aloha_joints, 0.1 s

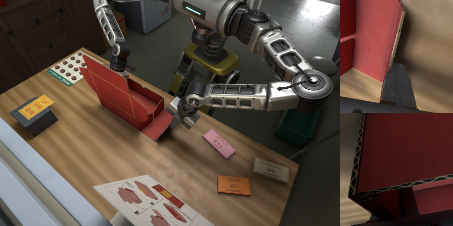R joints 87 44 -118 116 -140 56 -97, 459 -152 24, 50 9 -86, -19 98 -1, 9. L joints 89 64 -110 123 77 -54 74, 383 192 62, 18 -29 -94, -18 93 -32, 0. Torso joints 381. Base. Camera 687 497 699, -41 -45 -79, -74 67 1
[1.549, 1.120, -1.911, 2.150, 1.340, -0.934, 1.286, 0.00, 1.525, 0.764, -2.065, 2.021, -2.439, 0.973, -1.700, 0.08, 0.381, 0.000, 0.000, 0.000]

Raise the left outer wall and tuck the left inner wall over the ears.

[1.550, 1.072, -1.938, 2.113, 1.378, -0.869, 1.277, 0.00, 1.505, 0.762, -2.065, 2.019, -2.482, 0.966, -1.673, 0.00, 0.380, 0.000, 0.000, 0.001]
